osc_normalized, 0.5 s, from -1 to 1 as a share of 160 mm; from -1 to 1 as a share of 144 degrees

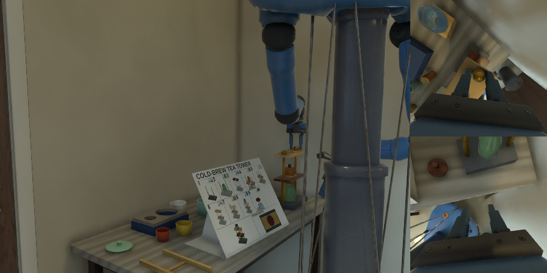R 348 -21 115, 36 26 -89, 80 -58 16, 44. L 605 68 271, 0 0 -100, -7 -100 0, 35. Base. Camera -1254 347 531, 99 9 -11, 9 -100 0

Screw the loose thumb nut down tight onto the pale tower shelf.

[0.000, 0.000, 0.000, 0.000, 0.000, 0.000, 0.07, 0.010, 0.004, 0.003, 0.000, 0.000, 0.258, 0.26, 0.000, 0.000, 0.000]
